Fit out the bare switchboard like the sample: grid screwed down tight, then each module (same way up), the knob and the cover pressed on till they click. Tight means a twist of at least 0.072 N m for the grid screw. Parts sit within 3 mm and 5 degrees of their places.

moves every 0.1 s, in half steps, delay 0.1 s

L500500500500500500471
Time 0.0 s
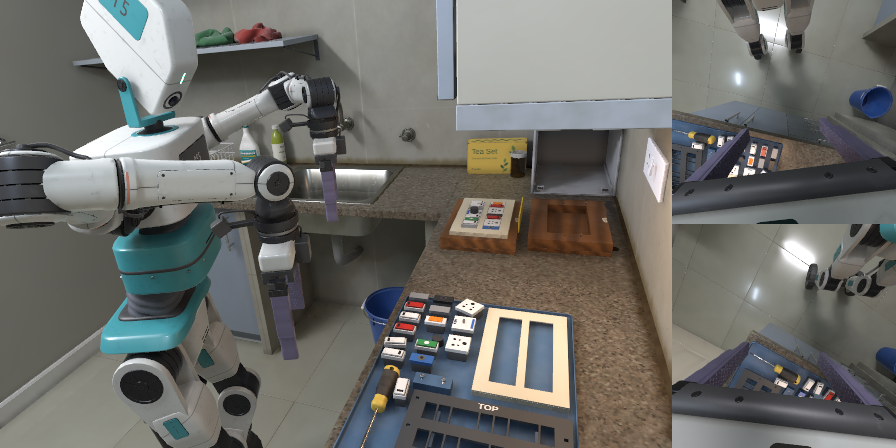C523 R471621419500600501500499600128e406539385 L488606515500600500499500600128e462545585

L497502512500496500500
L491508529500492500500
L484514556500486500500
L477520581500478500500
L471524600500474500500
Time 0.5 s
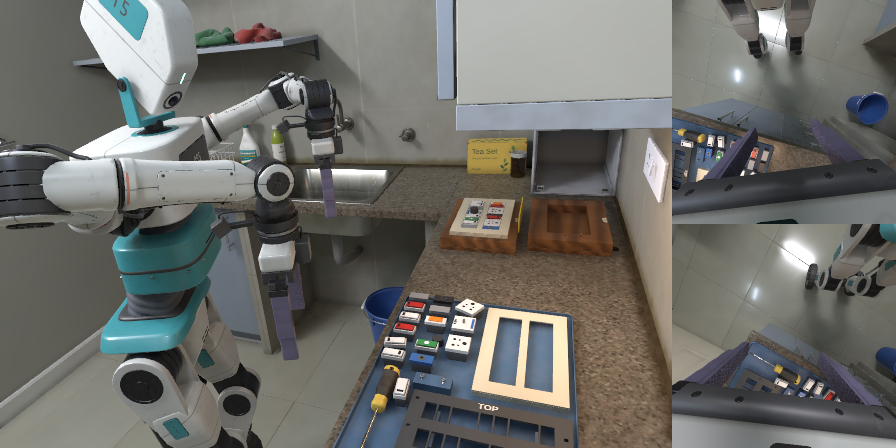C523 R471622419500600501500499600128e406539385 L485608524501600500491500600099e461546592

L467526613500470502500e456510608
L466528619500468502500e443512611
L466528621500468502500
L466528619502468502500
L464528619502468502500
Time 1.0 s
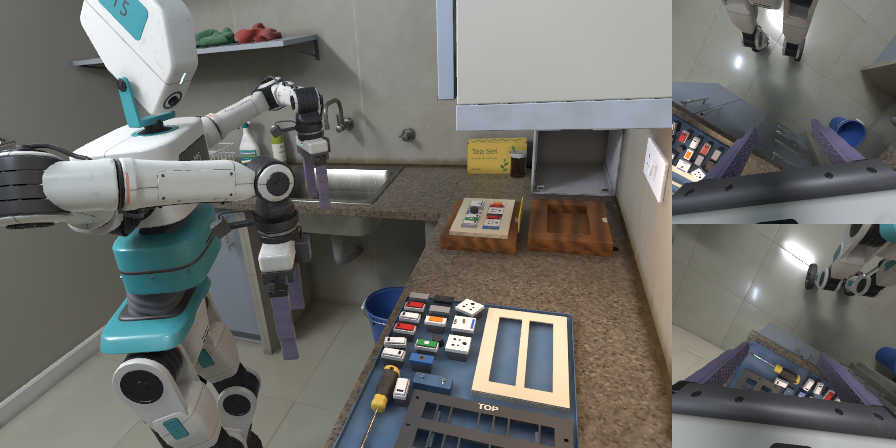C523 R471621419500600501500499600128e406539385 L476616556501600499462501593099e447551622

L464528619502468502500
L461528617502468502500
L457528616502468500500
L453530616502468500500
L449530615500468502500
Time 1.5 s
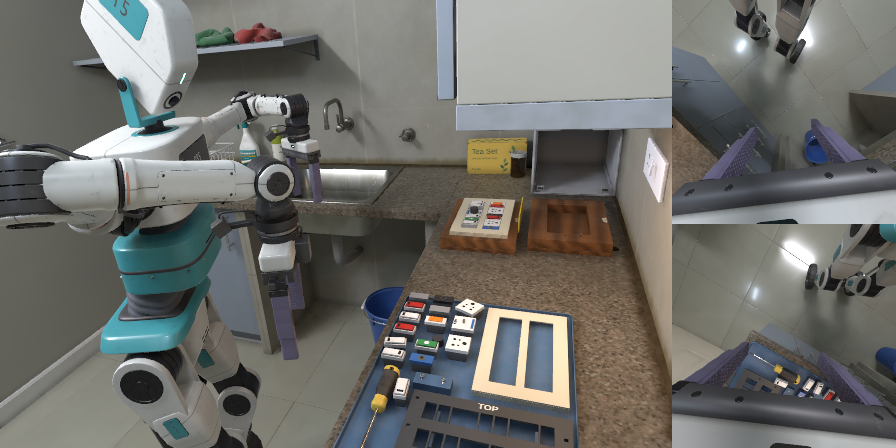C523 R471621419500600501500499600128e406539385 L464624588501600500435501576099e420562645

L447528611500468502500
L442528609502468502500
L440528608502468500500e375542501
L436528606502468500500e382546488
L432528603502468502500
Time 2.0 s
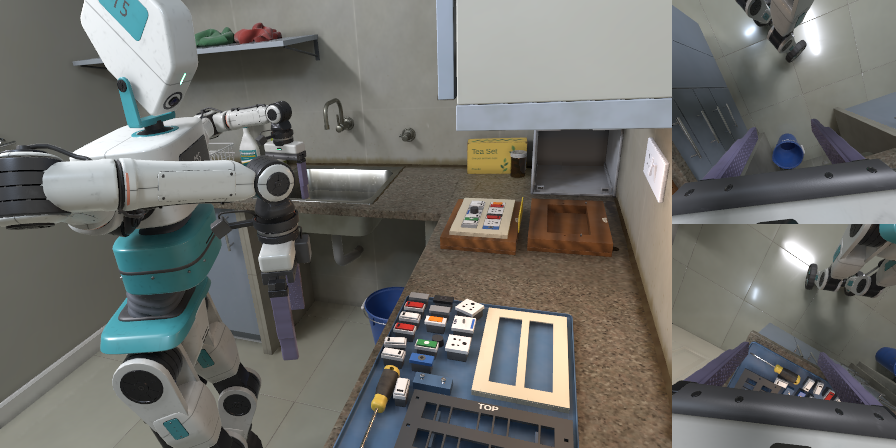C523 R471622419500600501500499600128e405540385 L448632619501600499415501553099e384574652

L433526595502470502500
L437522582502474502500
L453516562502480500500
L469512542502486500500e464514482
L483506524
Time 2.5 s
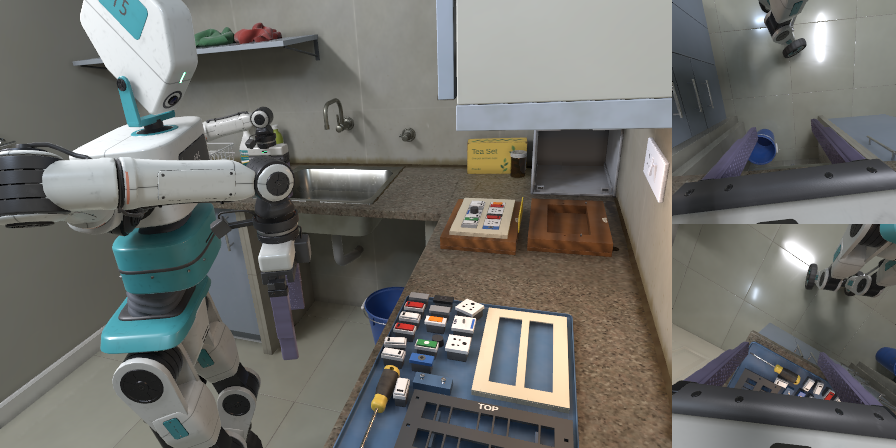C523 R471621419500600501500499600128e406539385 L432638641500600500405501531099e358582644

L493502511500498502500
hold
hold
hold
R498500502502502500500
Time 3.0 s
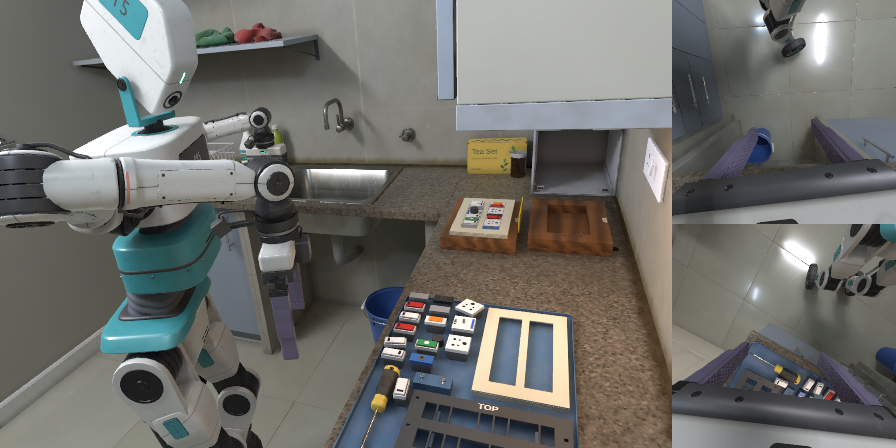C523 R471621419500600501500499600128e406539385 L430639643500600500404500529099e356583643

R499502508504504500500
R496504517510508501500e496502498
R495504525516512502500e492504497
R496502533520516502500e489506495
R495502541524520501500e487506495
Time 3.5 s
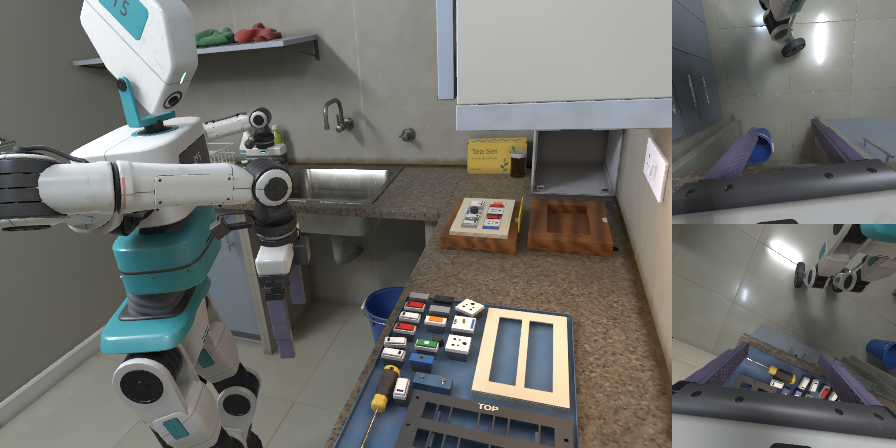C523 R470622423500599510508490599128e405540384 L430639643500600500404500529099e356583643

R496500549529524503500e487510493
R497494557533528504500e485512492
R501488562539534504500e481514492
R506482568543538505500e479518490
R512474569547542509500e481520490
